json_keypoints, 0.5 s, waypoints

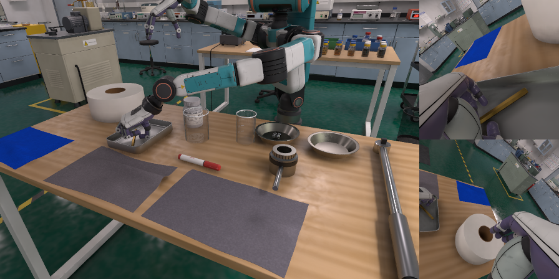R 617 19 299, 0 0 -100, 100 0 0, 93, tips 15 -10 122, 21 103 119, 4 105 123, -13 105 119, -28 101 98. L 791 264 4, 9 -10 -99, -98 15 -11, 12, tips 17 -25 104, 17 -70 105, 7 -34 82, -8 -30 76, -18 -31 66. Camera 786 1099 419, -26 -84 -47, -95 31 -3
{"right": {"points": [617.0, 19.2, 418.7, 560.3, 19.2, 298.8, 673.4, 19.2, 298.7], "thumb": [14.8, -9.7, 122.0], "index": [21.3, 103.4, 119.1], "middle": [3.9, 105.1, 122.9], "ring": [-12.6, 105.4, 119.5], "little": [-28.4, 101.5, 98.4]}, "left": {"points": [779.4, 276.8, 123.2, 774.8, 266.8, 2.6, 806.4, 261.9, 6.1], "thumb": [17.2, -25.1, 104.0], "index": [17.2, -70.0, 105.4], "middle": [6.8, -34.3, 81.5], "ring": [-8.5, -30.3, 75.6], "little": [-17.8, -31.5, 66.2]}}

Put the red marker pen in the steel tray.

{"right": {"points": [617.5, 17.6, 418.6, 560.9, 17.6, 298.6, 674.0, 17.6, 298.5]}, "left": {"points": [776.7, 286.4, 159.6, 766.2, 277.6, 39.3, 798.1, 276.4, 40.9], "thumb": [17.2, -24.7, 103.8], "index": [16.9, -69.2, 105.6], "middle": [6.4, -36.0, 86.6], "ring": [-8.5, -30.9, 77.4], "little": [-17.7, -32.3, 70.6]}}
